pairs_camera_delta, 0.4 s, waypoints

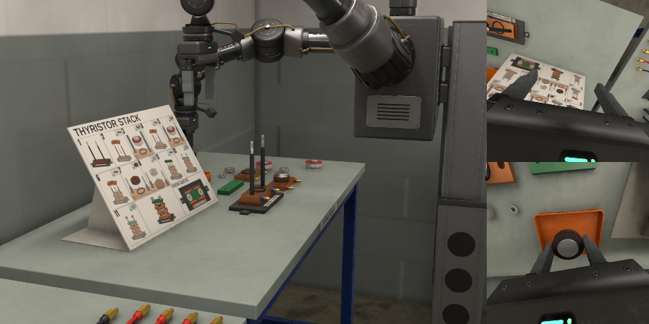R -169 -22 1880, 1 98 22, -19 21 -96, 55. L -95 -143 1367, 1 98 22, -32 21 -92, 110. Base. Camera 487, 0 -98 -22

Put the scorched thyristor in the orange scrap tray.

R: position x=-2 y=+45 z=+10 grip=-10 | L: position x=+0 y=+0 z=+0 | base forward=+0 left=+0 turn_left=+0.0
